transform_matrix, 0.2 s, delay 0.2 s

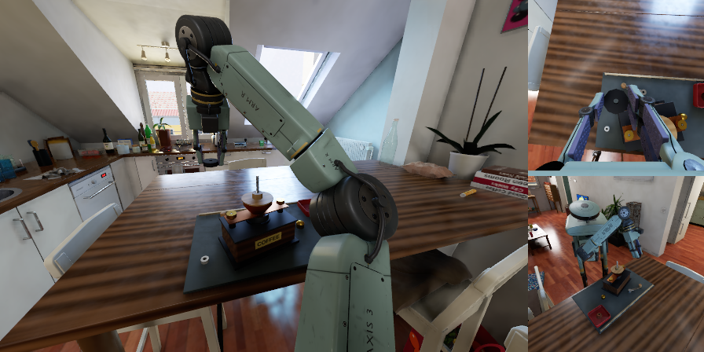R 662 262 250, 38 27 -88, 53 -85 -3, 38. Base. Head 13 19. Camera 247 21 351, 92 21 -32, 22 -97 0
matrix: 0.755 0.532 0.383 0.662 0.460 -0.846 0.269 0.262 0.467 -0.027 -0.884 0.250; gripper: 0.038
base: 0.000 0.000 0.000
head: 0.226 0.331

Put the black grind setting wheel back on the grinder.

matrix: 0.699 0.621 0.355 0.656 0.545 -0.783 0.299 0.167 0.464 -0.015 -0.886 0.255; gripper: 0.029
